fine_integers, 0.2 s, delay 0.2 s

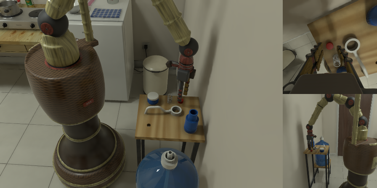R 501 372 53, 0 0 -100, 41 -91 0, 46. Base. Camera 1001 -329 853, -55 48 -69, 66 75 -1
50076,37219,5259,30689,6588,-30,4554,0,0,0

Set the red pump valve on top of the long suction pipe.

50094,37315,3715,30696,6583,-28,4555,17,8,0
